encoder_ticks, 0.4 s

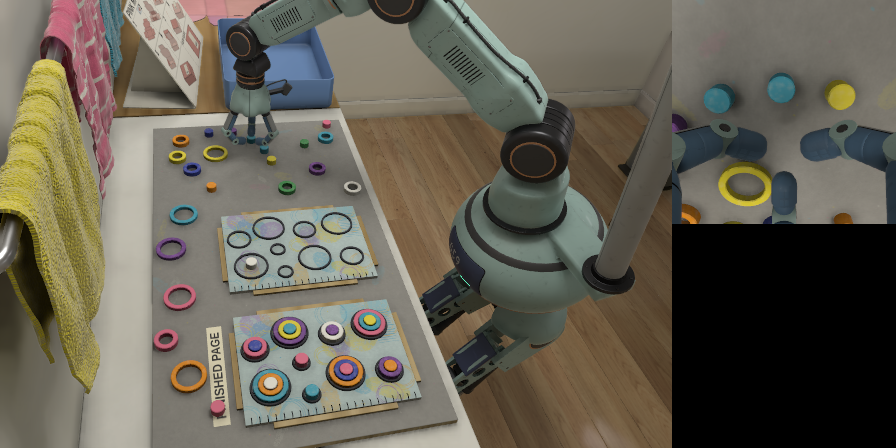R joints 40 38 81 9 53 -120, 428 -371 55, 1 0 -100, 25 97 1, 26, tips 0 -21 132, 18 10 132, -18 11 132. Torso joints 212. Base. Camera 638 716 839, -28 -68 -68, -95 30 9
2501,2484,2975,2147,2646,679,26,0,-21,132,18,10,132,-18,11,132,212,0,0,2048

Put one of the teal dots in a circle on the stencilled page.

2549,2544,2893,2148,2671,546,26,0,-21,132,18,10,132,-17,10,132,212,0,0,2048
